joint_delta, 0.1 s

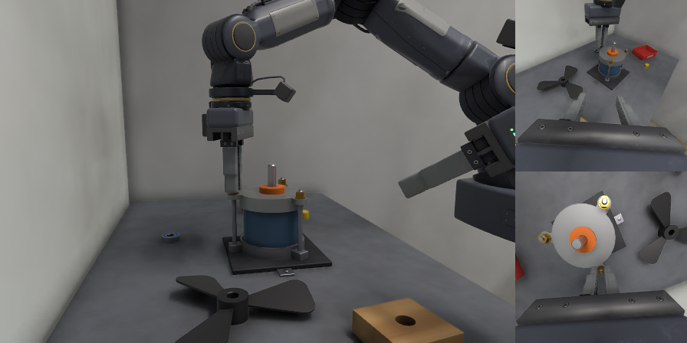R joints 19 46 21 72 -38 67 -132, 574 -295 122, 0 1 -100, 59 80 0, 12. L joints 21 43 40 123 -42 -7 -23, 443 -36 157, 35 -77 -53, -91 -41 0, 56. Torso joints 489. Base. Camera 790 268 235, -41 -90 -15, -91 42 -1

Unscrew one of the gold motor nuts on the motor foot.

R488498480500514497587515 B500500500
